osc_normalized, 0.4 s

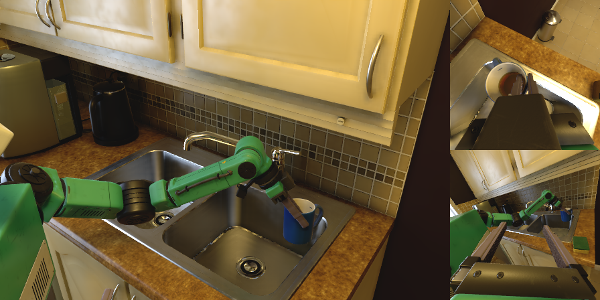R 321 -120 468, 12 99 -7, 92 -14 -38, 80. L 678 273 258, 59 -20 -79, -20 -97 10, 10. Camera 385 -467 886, 11 87 -48, 99 -13 0

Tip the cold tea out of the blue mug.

[0.000, 0.000, 0.000, 0.000, 0.000, 0.000, -1.00, -0.141, 0.025, -0.090, -0.399, 0.121, 0.086, 1.00]
